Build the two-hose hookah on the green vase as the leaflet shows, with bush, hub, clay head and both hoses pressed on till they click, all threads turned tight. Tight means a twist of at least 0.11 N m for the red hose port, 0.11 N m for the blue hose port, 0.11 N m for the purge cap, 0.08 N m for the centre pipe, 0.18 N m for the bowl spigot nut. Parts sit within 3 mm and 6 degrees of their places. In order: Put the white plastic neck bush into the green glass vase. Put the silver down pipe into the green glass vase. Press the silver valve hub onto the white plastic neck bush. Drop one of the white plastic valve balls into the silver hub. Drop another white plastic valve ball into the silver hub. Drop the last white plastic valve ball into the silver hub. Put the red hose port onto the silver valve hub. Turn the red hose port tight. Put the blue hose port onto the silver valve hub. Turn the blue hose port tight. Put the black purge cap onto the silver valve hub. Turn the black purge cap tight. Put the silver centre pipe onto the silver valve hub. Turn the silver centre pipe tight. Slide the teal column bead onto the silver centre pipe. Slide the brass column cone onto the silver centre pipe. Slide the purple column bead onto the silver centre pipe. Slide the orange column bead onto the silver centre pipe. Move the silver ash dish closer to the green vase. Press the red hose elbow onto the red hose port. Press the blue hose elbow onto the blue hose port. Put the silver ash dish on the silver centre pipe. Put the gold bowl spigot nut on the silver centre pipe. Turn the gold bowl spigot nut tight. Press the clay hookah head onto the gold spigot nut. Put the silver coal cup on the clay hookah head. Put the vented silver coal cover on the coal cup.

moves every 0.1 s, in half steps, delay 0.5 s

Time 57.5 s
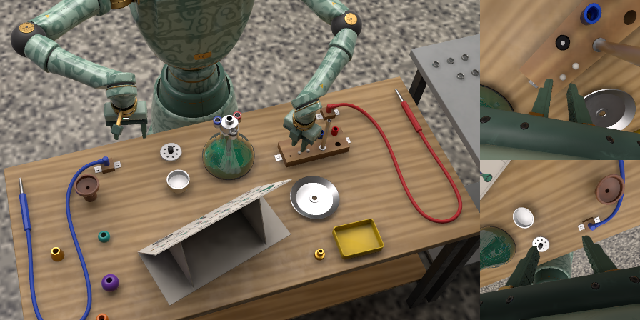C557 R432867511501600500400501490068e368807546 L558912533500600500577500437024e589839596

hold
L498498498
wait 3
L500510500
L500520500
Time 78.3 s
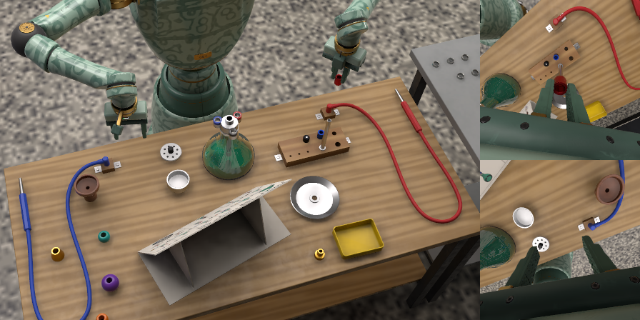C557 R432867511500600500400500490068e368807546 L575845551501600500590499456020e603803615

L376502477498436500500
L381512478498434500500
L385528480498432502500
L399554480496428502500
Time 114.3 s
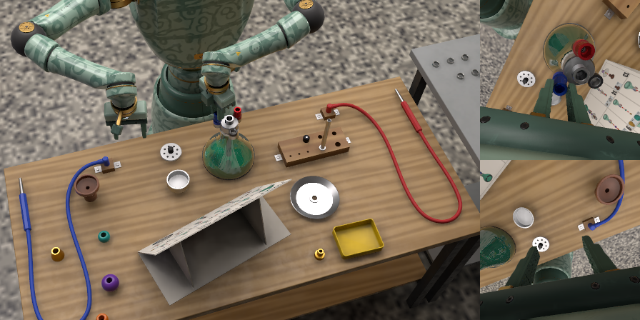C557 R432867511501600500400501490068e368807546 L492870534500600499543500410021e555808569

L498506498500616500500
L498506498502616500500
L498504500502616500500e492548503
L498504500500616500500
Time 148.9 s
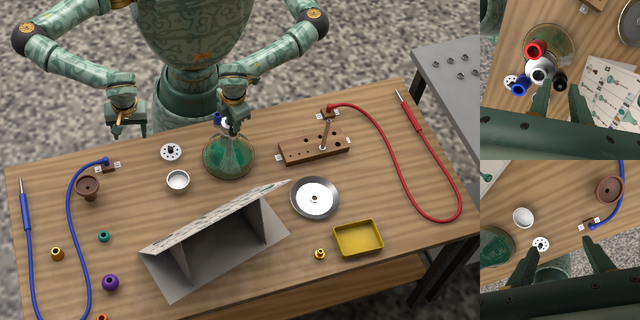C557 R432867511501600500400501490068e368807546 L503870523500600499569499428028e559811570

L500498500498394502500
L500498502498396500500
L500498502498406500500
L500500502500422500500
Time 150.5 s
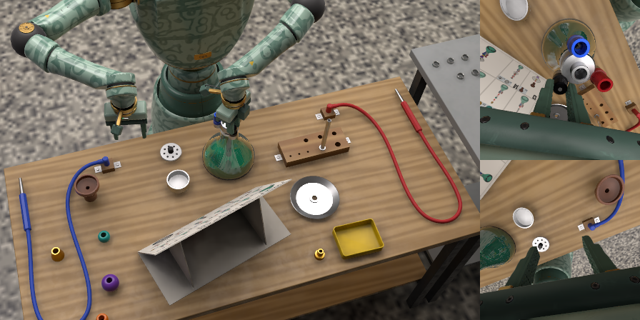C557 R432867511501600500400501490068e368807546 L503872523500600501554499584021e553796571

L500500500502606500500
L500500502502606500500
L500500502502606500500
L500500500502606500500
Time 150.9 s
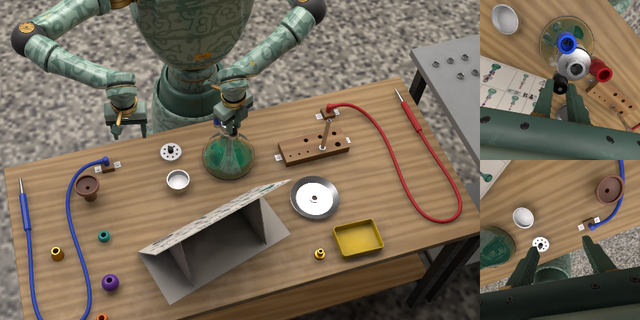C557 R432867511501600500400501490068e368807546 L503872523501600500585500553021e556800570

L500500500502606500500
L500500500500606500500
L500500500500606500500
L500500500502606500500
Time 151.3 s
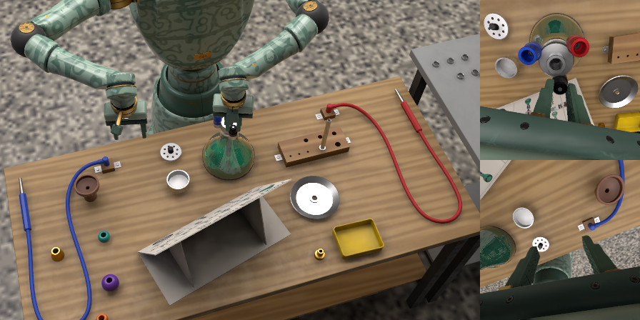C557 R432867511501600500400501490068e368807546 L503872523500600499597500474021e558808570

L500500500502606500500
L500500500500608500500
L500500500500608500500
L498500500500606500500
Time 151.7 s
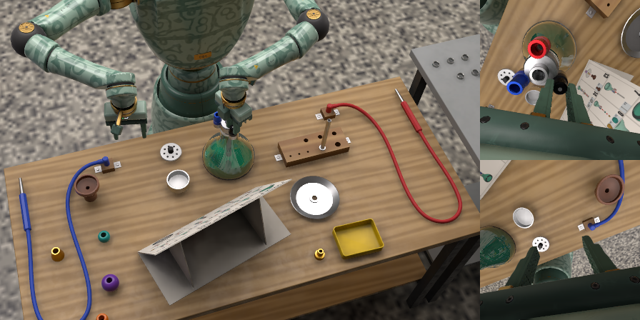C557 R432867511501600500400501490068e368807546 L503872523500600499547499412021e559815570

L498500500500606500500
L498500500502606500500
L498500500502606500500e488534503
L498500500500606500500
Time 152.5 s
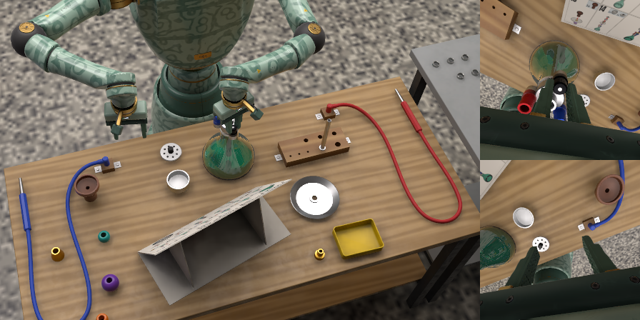C557 R432867511501600500400501490068e368807546 L504873523499600500408499460021e557829571

L498500500500546500500
hold
hold
L498500500500500500510
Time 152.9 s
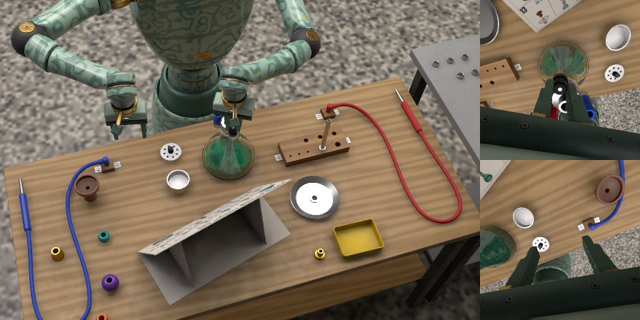C557 R432867511501600500400501490068e368807546 L504873523499600500407499536021e555835571

L498500500500500500507
L498498500
L498490502
L498482502500494500500
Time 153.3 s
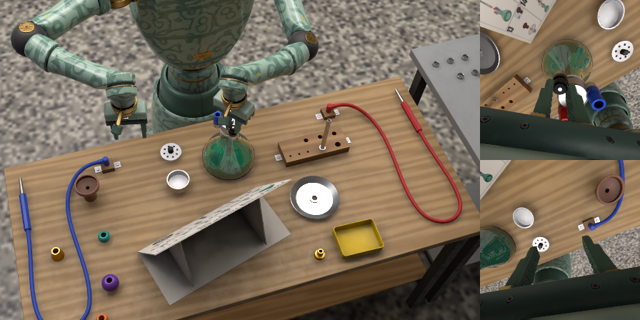C557 R432867511501600500400501490068e368807546 L504873523499600500416499554021e554836572

L500486500500466500500e504488498
L500496500500434500500
L500500502500412500500
L500498502498400500500
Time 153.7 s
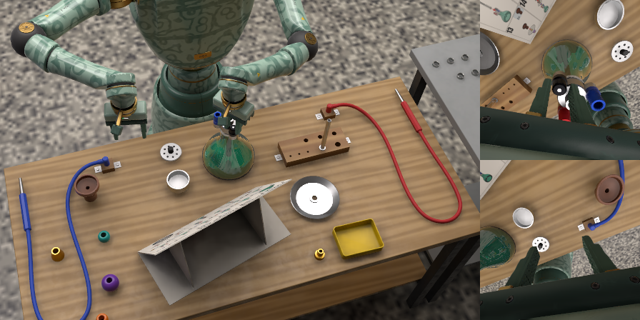C557 R432867511501600500400501490068e368807546 L503872523499600501416499555028e554836571

L500498502498394500500
L500498500498392500500
L500498500500394500500e506474499
L500498502500394500500
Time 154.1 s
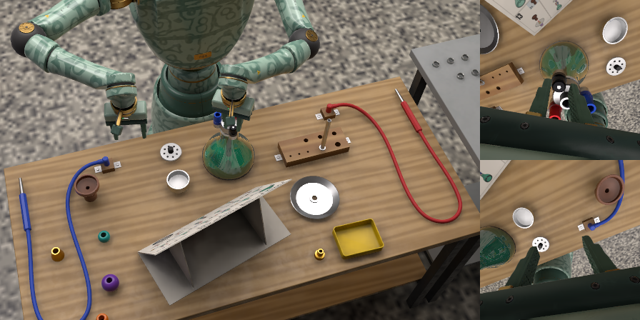C557 R432867511501600500400501490068e368807546 L503870523499600501401499513028e556831571

L500500502498394500500
L500500502498394500500
L502498502500394502500
L502498500500394502500
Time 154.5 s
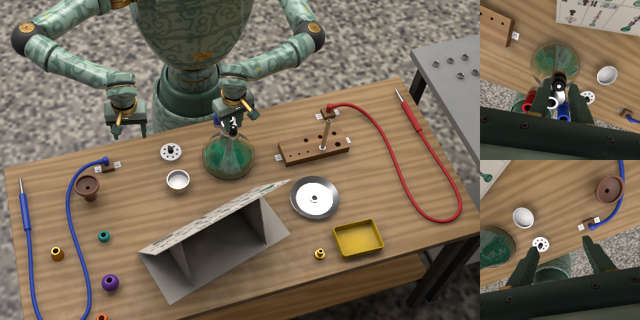C557 R432867511501600500400501490068e368807546 L503870523499600500423499436028e558824570

L500498500498394500500
L500498502498394500500
L500498502500396500500
L500498502500394500500
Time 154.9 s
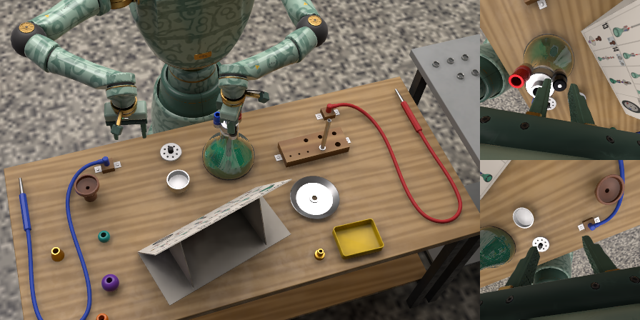C557 R432867511501600500400501490068e368807546 L503871523499600499494499400028e559817570

L500498502498392500500
L500498502498394500500
L500498502500394500500
L500498500500394500500
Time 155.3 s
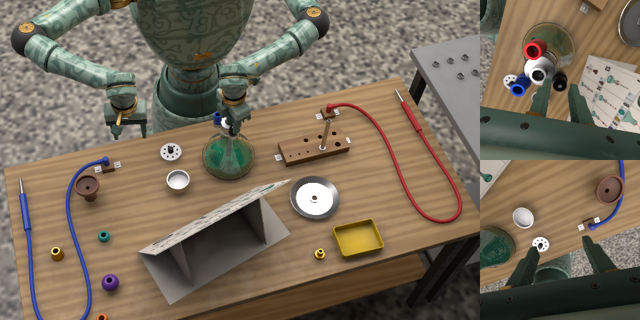C557 R432867511501600500400501490068e368807546 L503871523500600499561499421028e559812570

L500498500498394500500
L500498502498396500500
L500498502498406502500
L500500500498422500500
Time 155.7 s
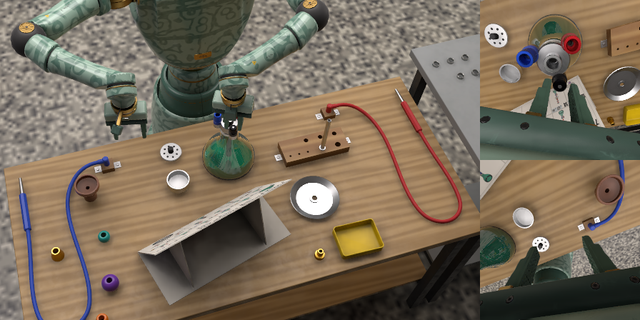C557 R432867511501600500400501490068e368807546 L503871523501600500600499502028e556802570

L500508502500456500500
L500514502500486500500
L500510502
L500502500500502500494
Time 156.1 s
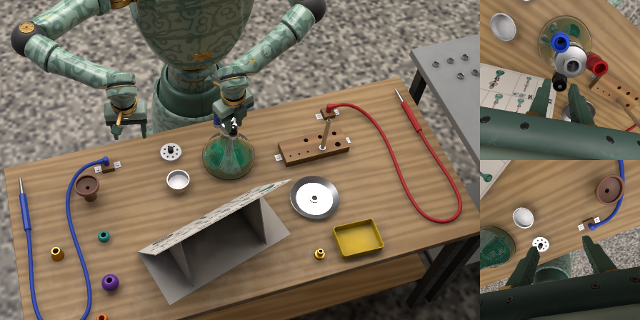C557 R432867511501600500400501490068e368807546 L503870523500600500570500572028e554796571

hold
hold
L500498502500500500494
hold
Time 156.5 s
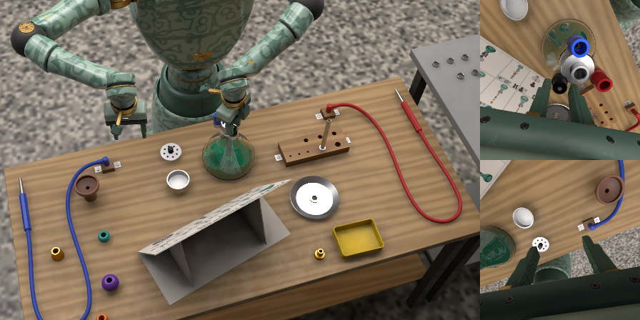C557 R432867511501600500400501490068e368807546 L503873523501600501554499584028e553795571

L500498502500500500494
L500498502500506500500
L500500502500534500500
L500500502500564500500
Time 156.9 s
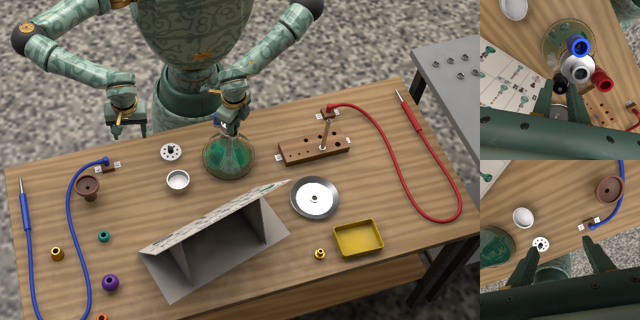C557 R432867511501600500400501490068e368807546 L503873523501600501554499584021e553795571

L500500502502588500500
L500500502502600500500
L500500502502604500500
L500500502502606500500
L500500502502606500500
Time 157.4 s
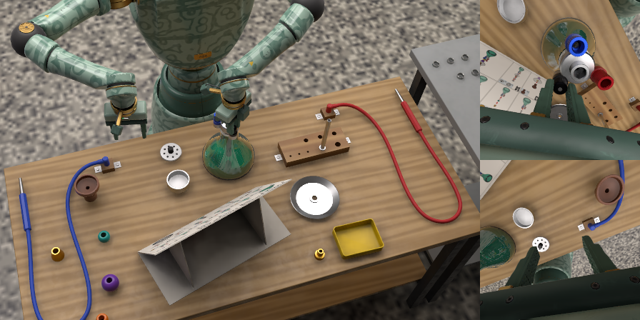C557 R432867511501600500400501490068e368807546 L503873523501600500569499573021e554798571

L500500502502606500500
L500500502502608500500
L500500502502606500500
L500500502502606500500
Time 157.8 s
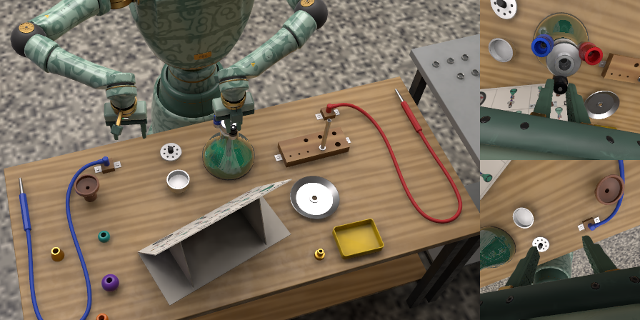C557 R432867511501600500400501490068e368807546 L503873523501600499600499505021e557805570

L500500502502606500500
L500500502500606500500
L500500500500606500500
L500500500502606500500
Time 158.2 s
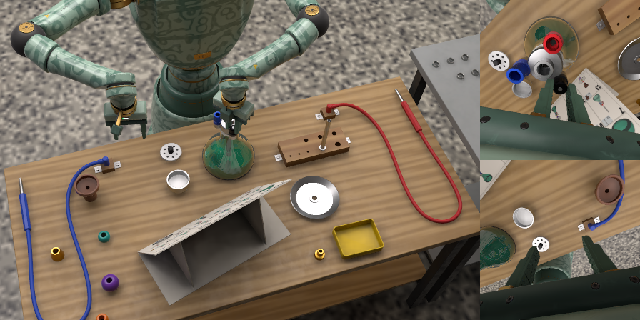C557 R432867511501600500400501490068e368807546 L503873523500600499571500430021e559813570

L500500500502606500500
L500500500500606500500
L500500500500606500500
L500500500500606500500
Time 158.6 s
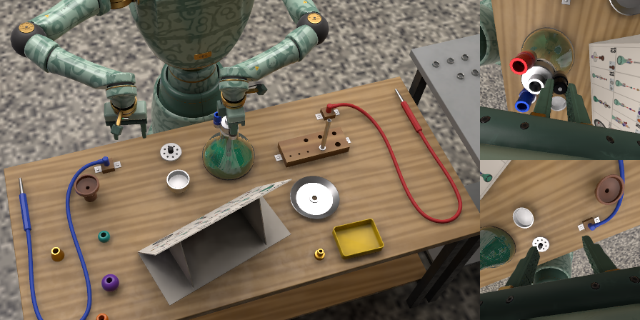C557 R432867511501600500400501490068e368807546 L503873523499600499497499400021e559820570

L498500500500608500500
L498500500500608498500
L498500500500604500500
L498500500502594500500
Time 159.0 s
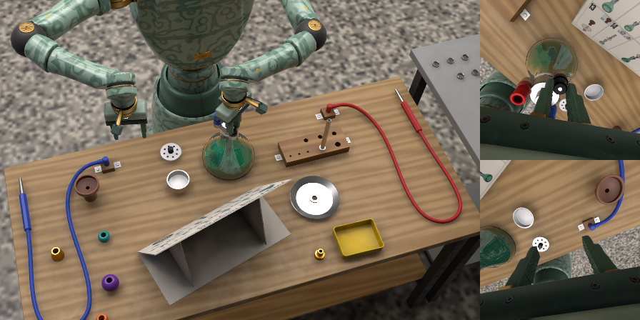C557 R432867511501600500400501490068e368807546 L503873523499600500425499434021e558826571

L498500500500576500500
L498500500500544500500
hold
L496500500500502500500
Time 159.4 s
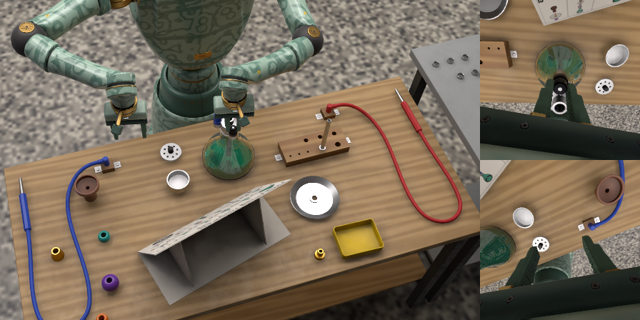C557 R432867511501600500400501490068e368807546 L504873523499600500401499511021e556832571

hold
L498500500500500500510
L498500500500500500507
hold
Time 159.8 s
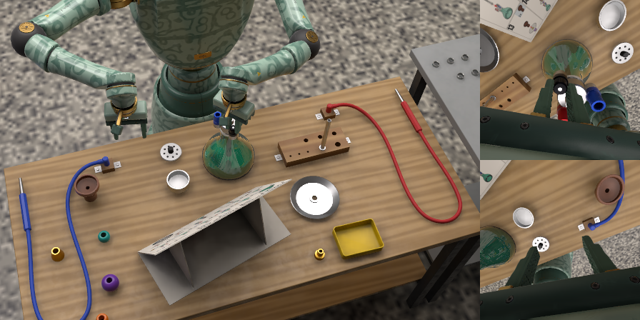C557 R432867511501600500400501490068e368807546 L504873523500600501416499554021e555834571

hold
L498498502
L498490500
L500482500500494500500
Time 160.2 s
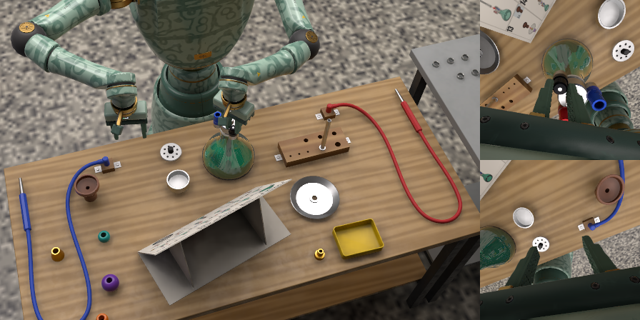C557 R432867511501600500400501490068e368807546 L504873523500600501416499555028e555834571

L500486502498466500500e504488500
L500494502498434500500e506488499
L500500502500412500500
L500500500500400500500
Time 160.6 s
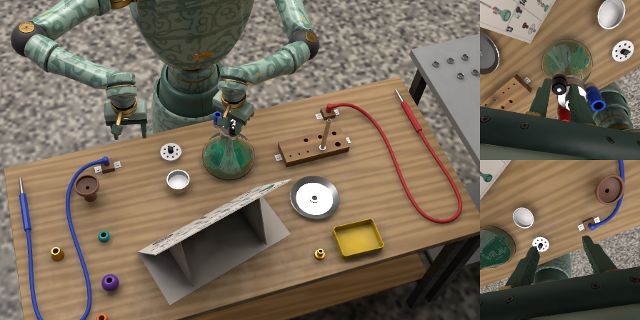C557 R432867511501600500400501490068e368807546 L503872523500600501416499555028e555834571

L500498500498394500500
L502498502498394500500
L502498502498394500500
L500498500498394500500
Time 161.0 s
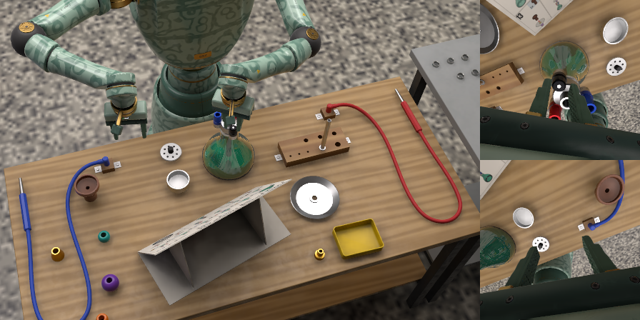C557 R432867511501600500400501490068e368807546 L503871523500600500401499513028e556830571

L500498500498394502500
L500498502498394502500
L500498502500394500500
L500498500500394500500
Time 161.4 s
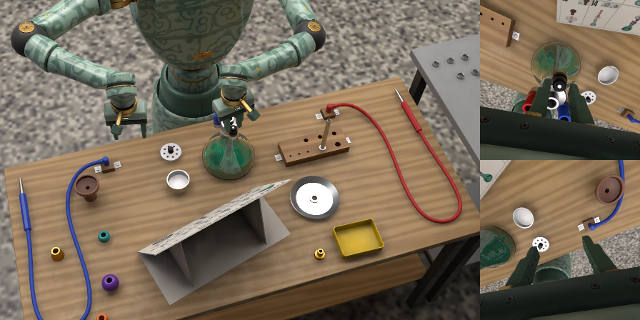C557 R432867511501600500400501490068e368807546 L503871523500600500423499436028e558823570

L500498500498394500500
L500498502498394500500
L500498502500394500500
L500498502500394502500
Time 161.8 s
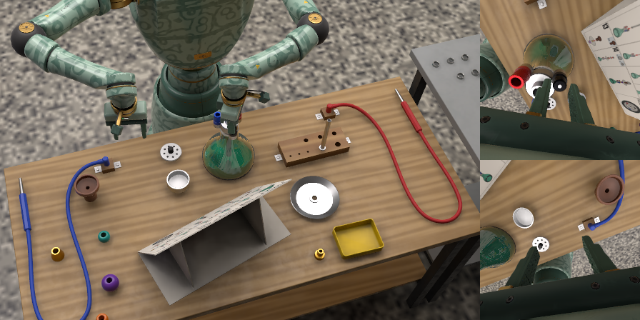C557 R432867511501600500400501490068e368807546 L503871523500600499494499400028e559815570

L500498502498394500500
L500498502498394500500
L500498502498396500500
L500498500500394500500
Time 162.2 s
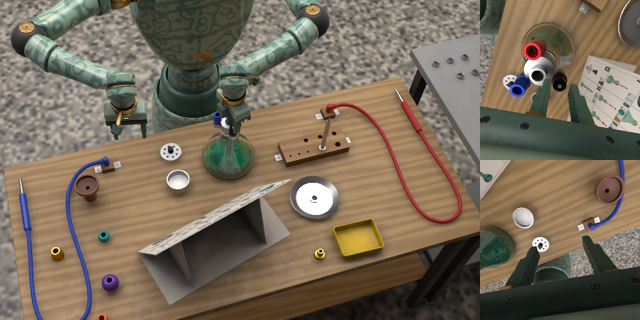C557 R432867511501600500400501490068e368807546 L503871523501600499570499428028e558808570

L500498500500394502500
L500498502498396500500
L500498502498408500500
L500500502498422500500
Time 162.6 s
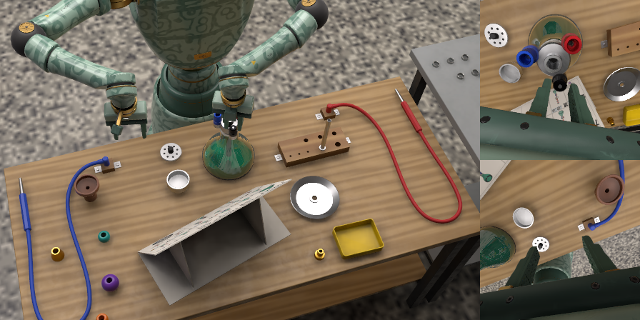C557 R432867511501600500400501490068e368807546 L503871523501600499600499502028e556801571

L500508502500454500500
L500514500
L500510500
L500502500500502500494
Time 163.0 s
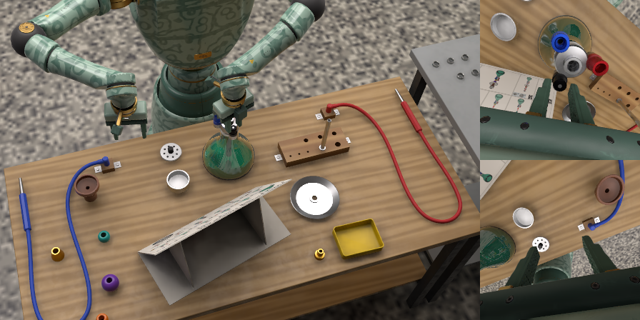C557 R432867511501600500400501490068e368807546 L503871523501600500570499571028e553794571

L500500502
hold
L500500502498500500494
hold
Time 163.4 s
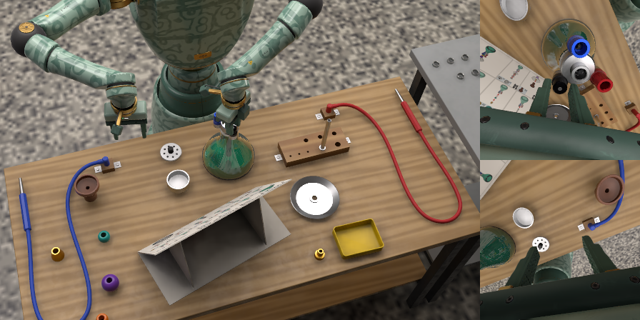C557 R432867511501600500400501490068e368807546 L503873523501600501554499584028e552794571

L500498502500500500494
L500498500500506500500
L500500500500534500500
L500500502502568500500
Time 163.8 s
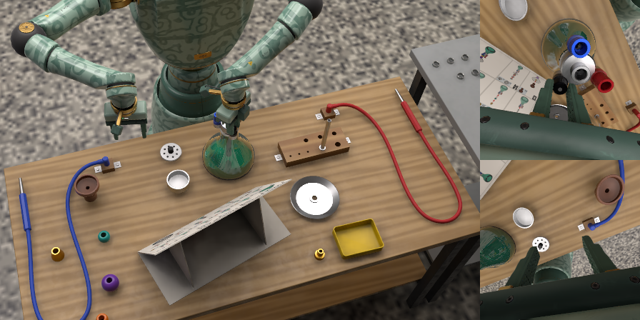C557 R432867511501600500400501490068e368807546 L503873523501600500554500584021e552794571

L500500502502594500500
L500500502502606500500
L500500502502612500500
L500500502502612500500
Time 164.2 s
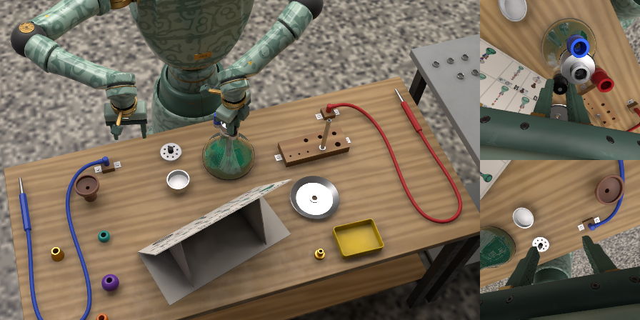C557 R432867511501600500400501490068e368807546 L503873523501600500563500577021e552795571

L500500502502612500500
L500500500502612500500
L500500500502612500500
L500500500502612500500
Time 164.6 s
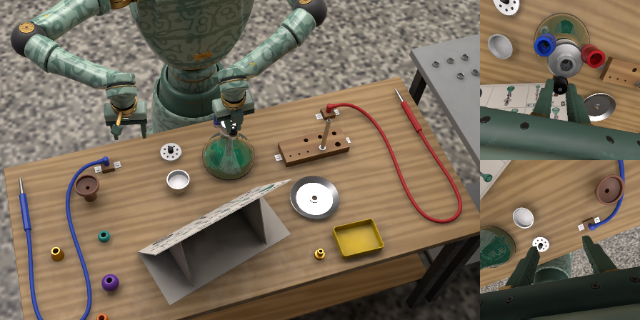C557 R432867511501600500400501490068e368807546 L503873523500600499600500510021e556802570

L500500500500612500500
L500500500500612500500
L500500500500612500500
L500500500500612500500
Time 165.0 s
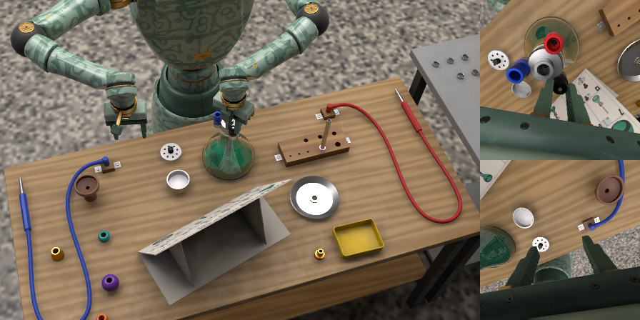C557 R432867511501600500400501490068e368807546 L503873523500600500572500430021e558810570

L498500500502612500500
L498500500502610500500
L498500500500612500500
L498500500500614500500
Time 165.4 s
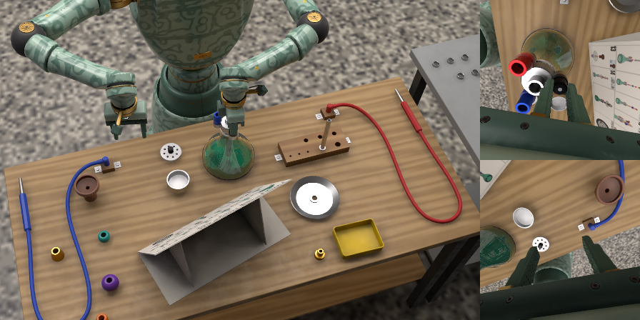C557 R432867511501600500400501490068e368807546 L503873523499600499493499400021e559818570

L498500500500614500500
L498500500500612500500
L498500500502612500500
L498500500502614500500
